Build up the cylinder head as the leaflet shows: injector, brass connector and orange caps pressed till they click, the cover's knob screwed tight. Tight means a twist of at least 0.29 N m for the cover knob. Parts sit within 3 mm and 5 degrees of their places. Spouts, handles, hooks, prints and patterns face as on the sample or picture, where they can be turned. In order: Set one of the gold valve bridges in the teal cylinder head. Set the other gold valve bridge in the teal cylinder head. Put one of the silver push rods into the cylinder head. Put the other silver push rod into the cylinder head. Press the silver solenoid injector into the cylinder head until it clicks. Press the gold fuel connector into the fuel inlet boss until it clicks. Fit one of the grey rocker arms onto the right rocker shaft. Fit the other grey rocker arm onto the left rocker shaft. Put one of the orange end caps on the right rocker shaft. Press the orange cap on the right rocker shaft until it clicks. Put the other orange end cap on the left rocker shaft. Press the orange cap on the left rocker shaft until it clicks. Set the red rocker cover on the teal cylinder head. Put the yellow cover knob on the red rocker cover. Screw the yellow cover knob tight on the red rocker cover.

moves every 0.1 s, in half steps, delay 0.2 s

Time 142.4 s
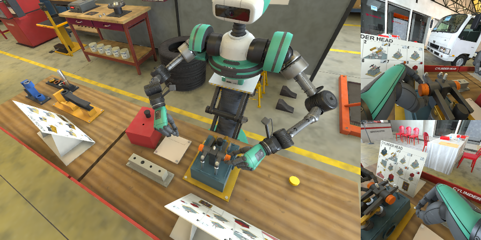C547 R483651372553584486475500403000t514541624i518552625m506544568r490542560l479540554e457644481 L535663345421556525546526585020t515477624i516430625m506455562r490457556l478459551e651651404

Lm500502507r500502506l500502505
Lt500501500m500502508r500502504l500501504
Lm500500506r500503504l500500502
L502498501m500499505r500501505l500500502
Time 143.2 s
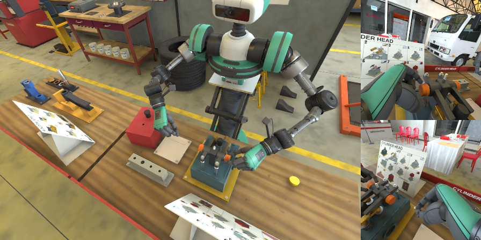C547 R483651372553584486475500403000t514541624i518551625m506544568r490542560l479540554e457644481 L537663344421556525546526585022t514479624i516428625m506456574r490460565l478461557e652651405

L510500495
L504500499l500500501
hold
L500498500
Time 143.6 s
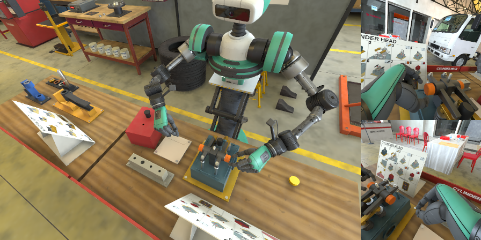C547 R483651372553584486475500403000t514541624i518552625m506544568r490542560l479540554e457644481 L540663342421556525546526585023t514480625i516428625m506456574r490460566l479461559e653651405

Lt501496500i500501500
L500500500502502505500t501494500i500504500
L501502498507504511500
L501504496510506519500t500495500i499504500
L500504494515508524500t500495500i500504500
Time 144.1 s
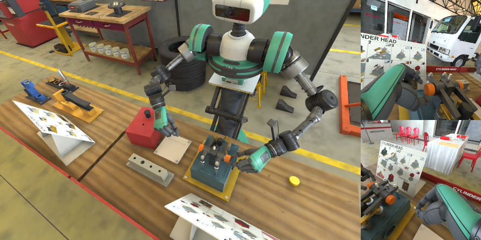C547 R483651372553584486475500403000t514541624i518552625m506544568r490542560l479540554e457644481 L540663342420553527546526585017t515475625i516430625m506456574r490460566l479461559e652653406

L500506494515510529500t500495500i500504500
L502506494517510531500t500495500i500504500
L501504496515510529500t500495500i500504500
L499504496514510526500t500495500i500504500
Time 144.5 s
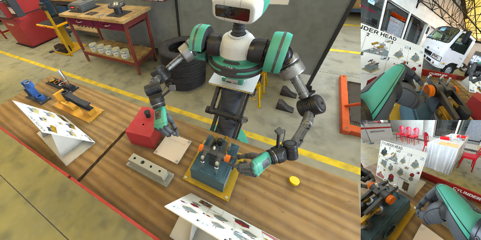C547 R483651372553584486475500403000t514541624i518552625m506544568r490542560l479540554e457644481 L540663341413532538546526585009t515469625i516435625m506456574r490460566l479461559e644663410

L499502496512508521500t500495500i500504500
L499502497508504513500t499495500i500504500
L497500501t499495500i500504500
L497500503t500495500i501505500
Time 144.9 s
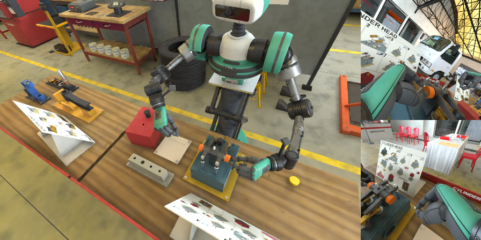C547 R483651372553584486475500403000t514541624i518552625m506544568r490542560l479540554e457644481 L540664341412515544547526584001t515464625i516439625m506456574r490460566l479461559e637668411

L494500504500500500500t500495500i500505500
L489500507i500505500
L485500507i500505500
L481500510t501497499
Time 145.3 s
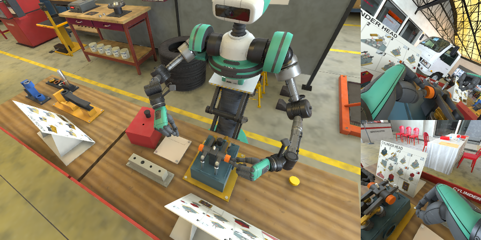C547 R484651372553584486475500403000t514541624i518552625m506544568r490542560l479540554e457644481 L540664341412515544547526584000t515460625i516444626m506456574r490460566l479461559e636668411

L476500513t501492497i501506498m500500499r500500499
L474500514t502485495i502511496m500500497r500500497l500500498
L474500514t501488497i501507497
Lt502489497i501506498m500500497r500500497l501500497
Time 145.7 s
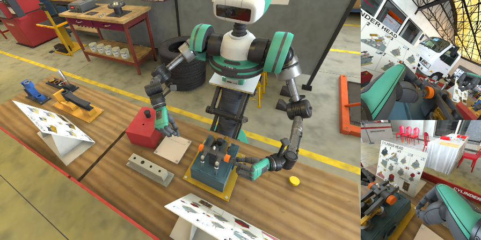C547 R484651372552584487475500403000t514541624i518552625m506544568r490542560l479540554e457644481 L539663341412514544547526585000t514460625i517449625m506456573r490460565l479461559e636668412

Lt503488496i501507497m500500497r500500497
Lt503487496i501509497m500500497l501499498
L475502510t503486495i502510496m500500497r500499498l500499498
L485502505t503484495i502511496m500500497r500499498
L499502497t503483494i502512495r500499498l500500498
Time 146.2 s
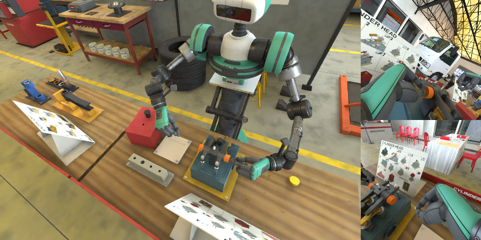C547 R484651372552584487475500403000t514541624i518552625m506544568r490542560l479540554e457644481 L539663341412515545547526584000t513459625i517449625m507456568r490460561l479460555e636668411

L520502486t503482493m500499498r500499498l500499498e508492494
Ri500497499 L538500475t504482493i503514494m500499498r500499498e513488492
L545500474t504482493i503516493m500499498r499499498l500499498
L536500481t504482493m500500498r499499498
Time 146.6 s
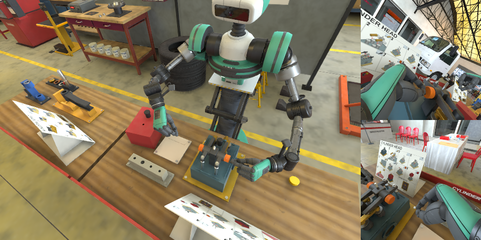C547 R482651372553584486474500403000t514541624i518552625m506544568r490542560l479540554e457644482 L541663340412515545547526584000t513457624i517448625m507456566r490459559l479459553e636667411

L518500491m500500498
Lr500499498l500500499
Lr500499499
L500500500
